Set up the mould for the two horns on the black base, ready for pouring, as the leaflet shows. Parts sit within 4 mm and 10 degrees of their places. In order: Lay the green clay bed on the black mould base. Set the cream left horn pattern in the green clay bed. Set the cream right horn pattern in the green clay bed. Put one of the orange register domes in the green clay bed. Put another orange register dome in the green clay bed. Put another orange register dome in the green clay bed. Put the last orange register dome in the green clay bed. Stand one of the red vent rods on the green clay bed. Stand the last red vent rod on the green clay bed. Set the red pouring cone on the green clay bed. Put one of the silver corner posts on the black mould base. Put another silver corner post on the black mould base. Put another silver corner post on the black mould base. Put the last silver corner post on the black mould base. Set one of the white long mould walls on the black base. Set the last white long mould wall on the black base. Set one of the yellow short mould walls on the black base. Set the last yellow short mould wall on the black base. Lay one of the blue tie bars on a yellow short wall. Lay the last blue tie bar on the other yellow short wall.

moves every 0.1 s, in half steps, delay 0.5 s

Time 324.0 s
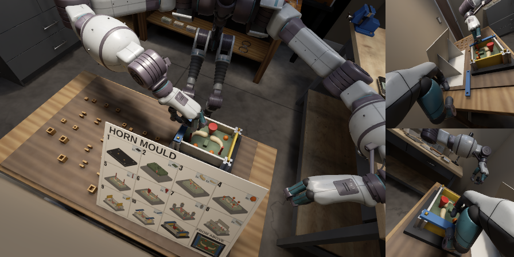C556 R513648352509600498589491454019t524531633i525586635m509554591e404602441 L593635286487599499599513509008t524462633i526421635m509446593e659609387

R542500458498538501500e537474464
R542500458498540501500e541472463
R541500456496540501500e548476458
R541500456496540501500e550482458
R541502456498538501500e557490453
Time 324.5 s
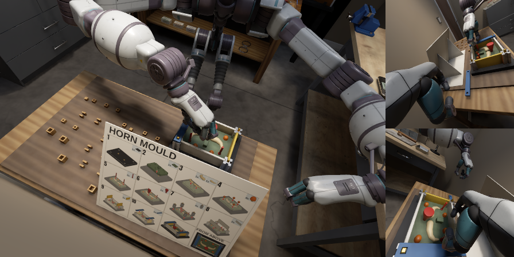C556 R524644340507600496567492426019t524531634i525586636m509554592e412593431 L593635286487599499599513509008t524462633i526421635m509446593e659609387

R542500458498538501500e559488455
R541500456498540501500e567490453
R542500458498540501500e573486453
R542502458499540502500
R542500458497540503500
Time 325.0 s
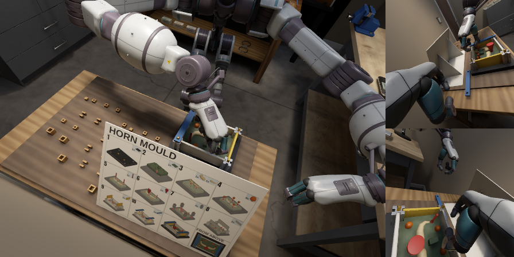C556 R534644329505600493538491408019t524531634i525586636m509554592e425588420 L593635286487599499599513509008t524462633i526421635m509446593e659610387

R543502456499540502500
R541502456499538502500
R541504456499538502500e593494461
R541508456499540502500e598496464
R542526458498538501500e595510467
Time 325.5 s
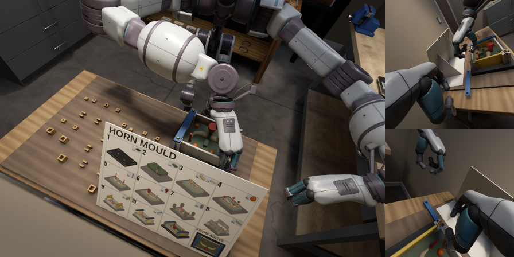C556 R544644317502600491504491401019t524531634i525586636m509554592e443585408 L593635286487599499599514509008t524462633i526421635m509446593e659609387

R538556461498536501500e589528471
R529582470499528502500e576546475
R515592481499516502500e547550484
R504586493e519542492
R499566498500502500500
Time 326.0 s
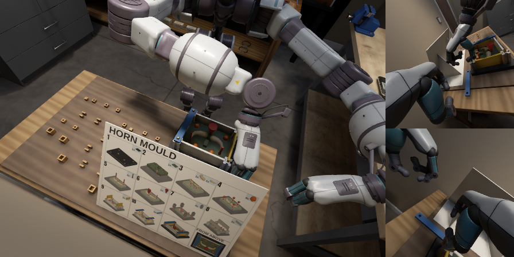C556 R554646306498600491470490405019t524531634i525586636m509554592e466585398 L593635286487599499599514509008t524462633i526421635m509446593e659609387

R498538501
R501518502
hold
hold
hold
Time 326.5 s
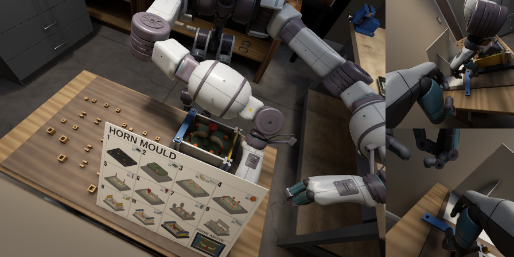C556 R558666301496599491458490410019t524531634i525586636m509554592e477595394 L593635286487599499599513509008t524462633i526421635m509446593e659609387

hold
R496506499
R492512500
R492520500
R496522499
R500520500
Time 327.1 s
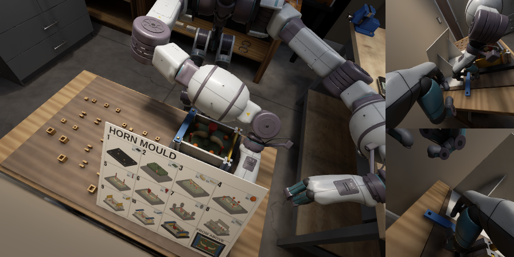C556 R558668301496599491458490410019t524531634i525586636m509554592e477597394 L593635286487599499599514509008t524462633i526421635m509446593e659609387

R500514500
hold
hold
Rt500502500i500498500
R500504500t500505500i501495500
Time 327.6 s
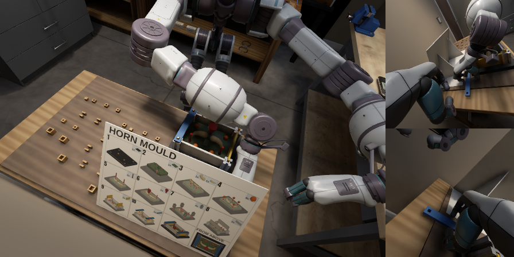C556 R557672301496600491458490410019t524531634i525586636m509554592e476599394 L593635286487599499599514509008t524462633i526421635m509446593e659609387

Ri501495500
Ri501495500
Ri500495500
Ri500495500
Rt500502500i500500499
Rt500498500i500499499
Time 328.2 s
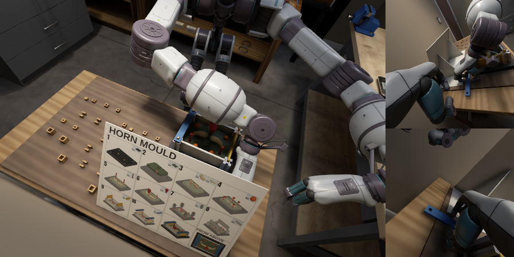C556 R557673302496600491458490410015t524533633i526583636m509554592e476600394 L593635286487599499599514509008t524462633i526421635m509446593e659609387

Rt501503499i501495498m500500499
Rt501508497i502489496m500499496
R500500500t501512495i502487494
R500494500m500500496
R500482500498498501500t501513495i502487494m500500496
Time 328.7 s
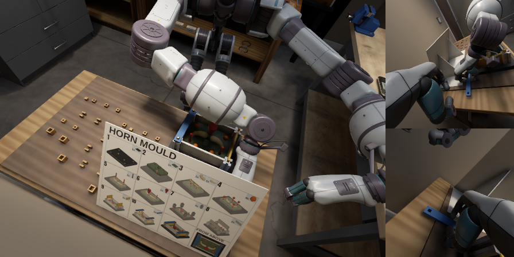C556 R557673302496600491458490410010t524536633i526579635m509554592e476600394 L593635286487599499599514509008t524462633i526421635m509446593e659609387

R500452500498496501500m500500496e489468505
R499426504500492500500m500500496e485452507
R498408515500482500500m500500496e466446512
R499410523500472500500e451452517
R495424526500464500500m500500496e443460519
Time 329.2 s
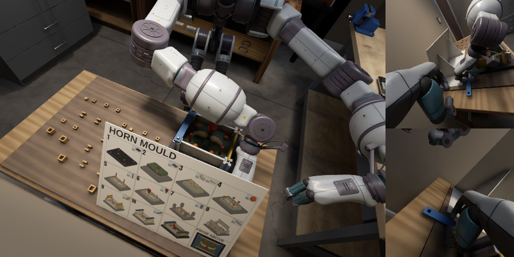C556 R557672302496599491458490410008t524537633i526576635m509554587e476599394 L593635286486599499599514509008t524462633i526421635m509446593e659609387

R495446526502462499500e443476519
R496464528502460499500e443488519
R496474528500460500500m500502499e442492522
R496480528500460500500e448496520
R496486528501462498500e451500519
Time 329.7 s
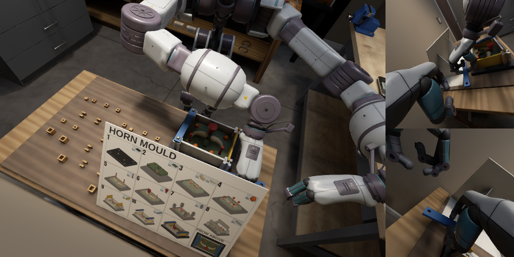C556 R557653305497599489472489405007t524537633i526576635m509554582e470589396 L594635286486599499599514509008t524462633i526421635m509446593e659609387

R496494528501462498500e453506518
R495494526502460499500e452506521
R495496526500460500500e458506519
R496498528500462500500
R496500528501462498500
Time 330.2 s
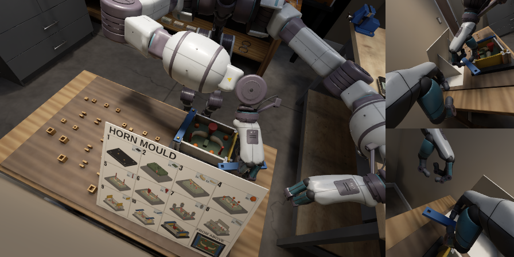C556 R556645313500599489510489401008t524537633i526576635m509556579e453585403 L593635286486599499599514509008t524462633i526421635m509446593e659609387

R498500528501460498500
R497502526502460499500
R495502526502462499500
R498502528502462499500e478514511
R496504528502462499500e480514510
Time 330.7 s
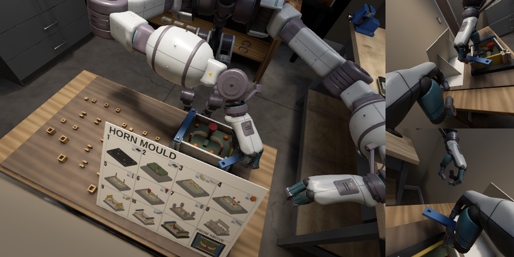C556 R556644319503599490540489409008t524537633i526576635m509556579e445586407 L593635286486599499599514509008t524462633i526421635m509446593e659609387

R495504526502462499500
R497504526502462499500
R499506525502462499500
R498508521502466499500
R497512518502476499500
